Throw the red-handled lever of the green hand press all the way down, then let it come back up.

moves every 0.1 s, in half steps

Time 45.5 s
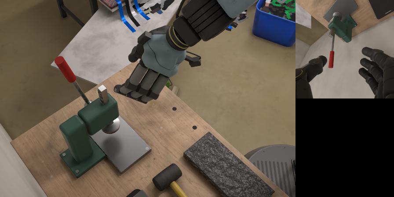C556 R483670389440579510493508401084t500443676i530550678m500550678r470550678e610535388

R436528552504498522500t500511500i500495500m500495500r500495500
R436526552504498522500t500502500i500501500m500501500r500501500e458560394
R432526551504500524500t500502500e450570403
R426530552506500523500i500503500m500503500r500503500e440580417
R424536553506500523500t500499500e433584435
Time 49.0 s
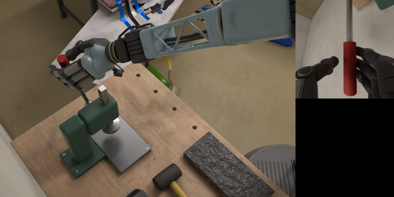C556 R431695417413547515486506401031t500473675i530528678m500527678r470527678e567589359

R541498533485516519500t500506499i500495499m500496499r500496499
R546500540484518521500t500512496i500491498m500494498r500494498
R551504544482520522500t500509497i500492498m500496499r500496499
R551508546480520522500t500495502i500497500m500502501r500502501
R551512544478520522500
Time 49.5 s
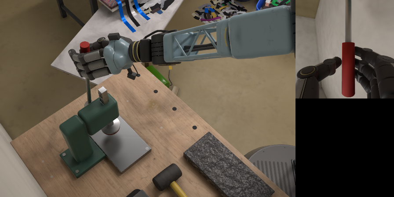C556 R445695429408532524469482407022t500478674i530526678m500523677r470523677e568593353

R551516544477520520500
R550520542475520521500t500496501
R548524540475518519500i500497499
R546528540475518519500
R546532538473518517500i500496499
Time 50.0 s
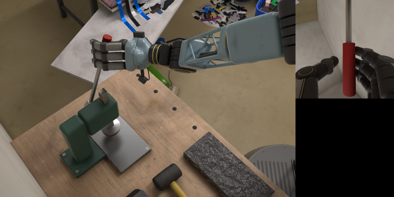C556 R458701440409522534459454421030t500472676i530528679m500525678r470525678e565597355

R545534536473518517500
R543538533473516517500i500496499
R541542533472516515500
R538544532470514514500i500496499
R536546530470514514500
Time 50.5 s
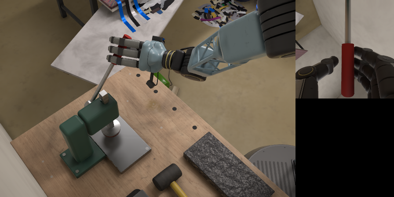C556 R469710448411519542458431441030t500472676i530526678m500525678r470525678e559601362

R534548528470514514500i500496499
R533550524470512512500
R531552523468510512500
R529556523468510512500
R524558520468508512500
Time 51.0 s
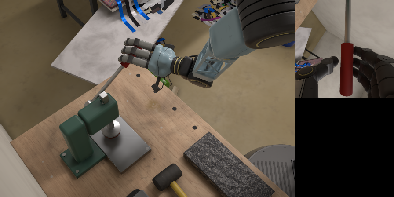C556 R478726455414521546464411473030t500472676i530525678m500525678r470525678e553607374

R521558516466506512500i500497499
R519560515465506510500e477530551
R519562515467506510500e478532549
R516562509467504510500e479532553
R512564508465502508500i500498499e480532559
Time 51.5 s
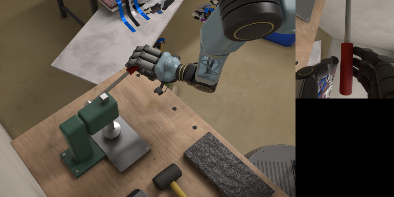C556 R483741458414525544473404501030t500472676i530526678m500525678r470525678e546615389

R507562507465502510500e482536556
R507564505465500510500
R504564499465498510500
R502564500465498508500
R500558498469498510500i500496499
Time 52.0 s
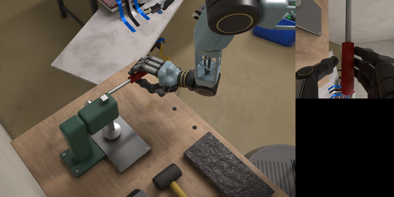C556 R484760459411529535484408536030t500472676i530527678m500525678r470525678e542626405

R499550496475496509500i500495499
R497540494483496509500
R497532494490498510500
R497524496493498507500i500493498
R499518494495498505500i500489497
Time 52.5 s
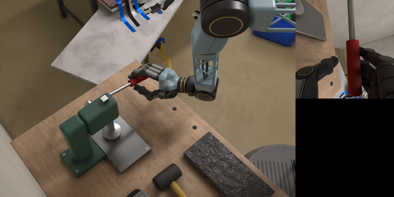C556 R482769458408526531492413548030t500472676i530532679m500525678r470525678e541637413

R501510494i500487497
Ri500486496
Ri500484496
Ri500483495
R503500495i500482495
R506492497507498495500i500480495
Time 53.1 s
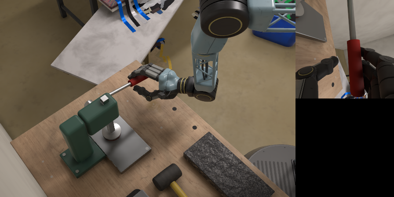C556 R482769458408525530492413550030t500472676i530532679m500526678r470525678e541638414

R508480499510500490500i500480494
R508464499516500489500i500480494
R510452498522498488500
R509440496530498486500
R507434493536500487500i500484494e511450429
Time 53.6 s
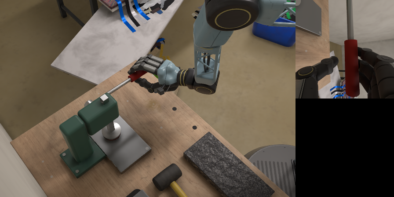C556 R483758461412531536482408533030t500472676i530525679m500526678r470525678e542626408

R504432489541500488500e514458420
R501432486541498490500e516462422
R499432484541496490500i500485493
R495432483541494488500
R491432483541494488500i500491495
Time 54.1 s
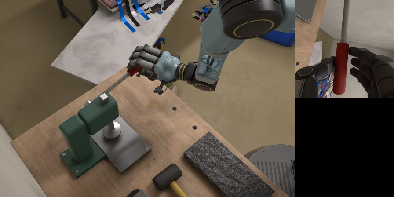C556 R483742458414527544472404503031t500471676i530516674m500526678r470525678e546615389

R485432486539494489500i500497499
R481436485537494489500i500499500
R479436484537492489500i500501501
R476438480536490487500i500503501
R474440478536490487500i500505502
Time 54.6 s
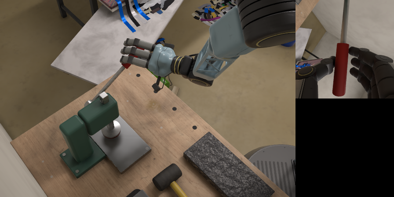C556 R477723454413521545462414466031t500471676i530517675m500526678r470525678e553606374

R469442477534490488500i500506502
R467446476534490488500i500506502
R465450474534488488500i500505502
R464452472532486486500i500504501
R462454470530486486500i500502501
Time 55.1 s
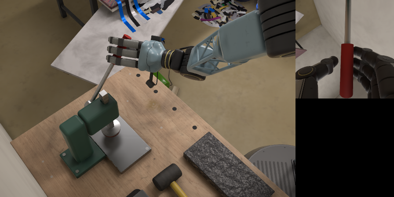C556 R467709447411519540458435437031t500472676i530526678m500526678r470525678e559601362

R462456468530484484500
R459462467530484484500
R457464465528484485500
R455468464527482483500
R453470464527482481500
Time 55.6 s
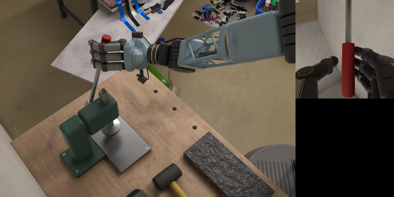C556 R455699437408524532461462416031t500472676i530527678m500526678r470525678e565597355

R452476460527482481500i500498499
R452480460525480481500
R452484460523480480500
R450486460522480478500t500498500i500501500m500502500r500502500
R450490458522480478500t500495500i500505500m500505500r500506500
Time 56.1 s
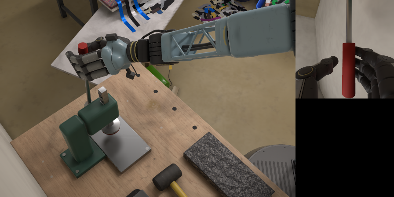C556 R441695426409536522473490404032t500471676i530527678m500527678r470526678e568593353

R449494456520480478500t500492500i500510500m500509500r500509500
R454498462518482478500t500489500i500514499m500511500r500511500
R462500468515484481500t500491500i500513499m500509500r500509500
R469502475511486484500i500509499
R474502478510488486500i500503500m500503500
